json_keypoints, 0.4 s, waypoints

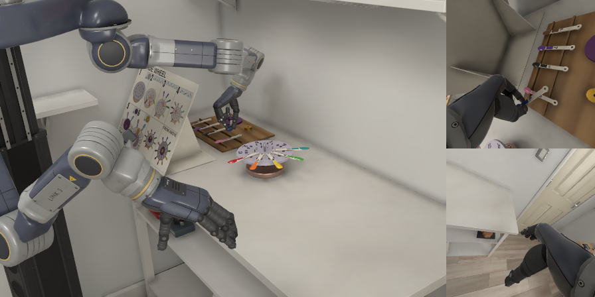R 568 -68 1009, 1 13 -99, 77 63 9, 96, tips 15 -12 123, 21 106 124, 4 106 125, -13 107 122, -28 104 102. L 104 651 877, 21 -6 -98, 82 55 14, 0, tips 15 -35 124, 16 -56 126, 6 -43 67, -10 -40 59, -21 -39 55. Base. Camera 1067 -600 1496, -57 71 -41, 80 60 -7
{"right": {"points": [567.1, -83.4, 1128.3, 523.4, -105.0, 1004.2, 612.7, -31.7, 1014.3], "thumb": [14.9, -12.0, 123.1], "index": [21.1, 105.6, 124.2], "middle": [3.9, 106.3, 125.3], "ring": [-12.6, 106.7, 121.6], "little": [-28.1, 104.4, 102.2]}, "left": {"points": [79.1, 657.9, 994.4, 112.7, 656.0, 878.8, 96.2, 645.1, 875.9], "thumb": [15.1, -34.9, 124.4], "index": [16.0, -55.6, 126.0], "middle": [6.1, -43.3, 67.5], "ring": [-9.7, -40.0, 59.5], "little": [-20.8, -39.0, 54.7]}, "base": [0.0, 0.0, 0.000]}

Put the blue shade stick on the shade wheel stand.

{"right": {"points": [567.0, -83.9, 1128.2, 523.4, -105.3, 1004.1, 612.7, -32.0, 1014.3]}, "left": {"points": [88.7, 644.1, 996.0, 123.1, 654.9, 881.1, 110.6, 639.7, 877.7], "thumb": [16.0, -41.1, 122.6], "index": [17.0, -49.5, 124.0], "middle": [6.1, -43.2, 67.8], "ring": [-9.8, -40.2, 58.9], "little": [-21.0, -38.9, 54.3]}, "base": [0.0, 0.0, -0.001]}
